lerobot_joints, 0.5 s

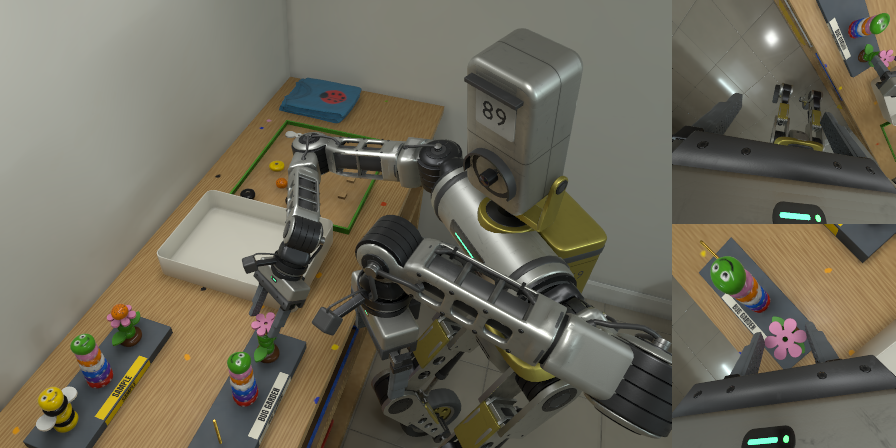R joints 75 45 -79 119 -123 78 55, 469 -114 143, 47 17 -87, 34 -94 0, 57. L joints 152 40 -120 101 136 -97 52, 358 186 400, 0 0 -100, 0 -100 0, 110. Torso joints 357. Base. Camera 563 589 1069, -24 -69 -69, -95 33 1
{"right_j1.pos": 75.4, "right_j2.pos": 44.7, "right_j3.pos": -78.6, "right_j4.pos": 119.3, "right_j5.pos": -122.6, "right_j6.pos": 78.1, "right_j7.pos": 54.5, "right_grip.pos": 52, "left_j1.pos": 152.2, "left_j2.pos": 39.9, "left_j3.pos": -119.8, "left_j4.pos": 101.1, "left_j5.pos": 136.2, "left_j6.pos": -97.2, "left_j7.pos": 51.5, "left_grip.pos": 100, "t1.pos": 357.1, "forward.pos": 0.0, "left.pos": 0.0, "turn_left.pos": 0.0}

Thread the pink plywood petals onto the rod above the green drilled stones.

{"right_j1.pos": 74.2, "right_j2.pos": 44.2, "right_j3.pos": -79.2, "right_j4.pos": 118.1, "right_j5.pos": -124.2, "right_j6.pos": 76.8, "right_j7.pos": 54.2, "right_grip.pos": 45, "left_j1.pos": 152.2, "left_j2.pos": 39.9, "left_j3.pos": -119.8, "left_j4.pos": 101.1, "left_j5.pos": 136.2, "left_j6.pos": -97.2, "left_j7.pos": 51.5, "left_grip.pos": 100, "t1.pos": 357.1, "forward.pos": 0.0, "left.pos": -0.1, "turn_left.pos": 0.0}
